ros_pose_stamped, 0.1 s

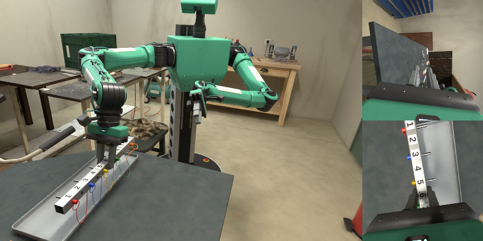R 710 -566 97, 21 -15 -97, -59 -81 0, 25. L 621 -234 180, 89 -41 -21, 7 -33 94, 22. Camera 1322 -560 501, -86 32 -40, 33 94 5
right_pose: {position: {x: 0.7102, y: -0.5663, z: 0.0967}, orientation: {x: 0.943, y: -0.305, z: 0.124, w: 0.039}}
right_gripper: {position: 0.0250}
left_pose: {position: {x: 0.6213, y: -0.2342, z: 0.1796}, orientation: {x: 0.707, y: 0.323, z: 0.409, w: 0.478}}
left_gripper: {position: 0.0215}

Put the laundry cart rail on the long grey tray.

right_pose: {position: {x: 0.7084, y: -0.5686, z: 0.0921}, orientation: {x: 0.943, y: -0.305, z: 0.125, w: 0.040}}
right_gripper: {position: 0.0000}
left_pose: {position: {x: 0.6209, y: -0.2340, z: 0.1798}, orientation: {x: 0.707, y: 0.323, z: 0.409, w: 0.478}}
